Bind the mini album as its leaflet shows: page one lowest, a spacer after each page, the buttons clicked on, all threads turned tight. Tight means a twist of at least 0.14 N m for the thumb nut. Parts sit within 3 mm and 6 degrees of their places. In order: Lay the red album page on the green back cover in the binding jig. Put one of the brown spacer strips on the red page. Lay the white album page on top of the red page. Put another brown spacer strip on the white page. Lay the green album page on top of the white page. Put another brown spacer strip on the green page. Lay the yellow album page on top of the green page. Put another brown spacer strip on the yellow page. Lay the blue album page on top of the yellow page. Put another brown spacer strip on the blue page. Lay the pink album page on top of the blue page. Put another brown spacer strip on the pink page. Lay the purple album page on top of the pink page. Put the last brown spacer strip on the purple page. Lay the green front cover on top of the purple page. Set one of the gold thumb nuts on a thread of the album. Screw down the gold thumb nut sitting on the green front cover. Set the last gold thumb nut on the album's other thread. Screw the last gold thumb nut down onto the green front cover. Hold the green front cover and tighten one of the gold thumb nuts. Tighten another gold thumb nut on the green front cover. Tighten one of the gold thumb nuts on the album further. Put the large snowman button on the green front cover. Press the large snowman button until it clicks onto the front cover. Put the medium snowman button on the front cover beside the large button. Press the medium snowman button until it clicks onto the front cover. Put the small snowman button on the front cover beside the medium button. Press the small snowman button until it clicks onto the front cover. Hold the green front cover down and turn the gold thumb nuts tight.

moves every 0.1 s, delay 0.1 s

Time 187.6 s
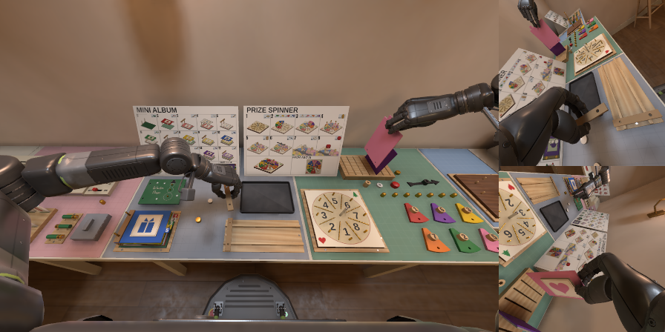C548 R616583361498586550400497501000t515541624i524553625m506553625r490542556l478542551e629548265 L479619326500600500404500473013t515468624i524440625m506439625r490457556l478458551e384562291 E500547

R481500461486514500500 L480476541500486500500
R471501474478522500500 L481478538500487500500e502488503
R467502489473527501500 L488486524500492500500
R467503500472529501500e493488524 L495495509501497500500e501498501
R467504504471530501500 Le500499500
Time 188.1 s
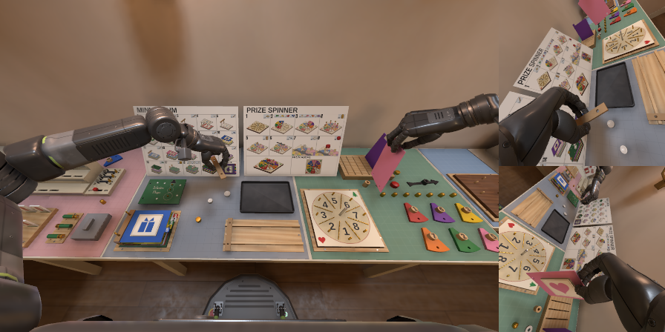C548 R604584342510598515407504538000t515541624i524553625m506553625r490542556l478542551e632547256 L470608346501600499413500451013t515468624i524440625m506439625r490457556l478458551e384557292 E500547

R467503504471530500500
R468504503471530500500
R469505503472530500500
R469506502473530500500t501514495r500501499
R469506502472530500500e480492531
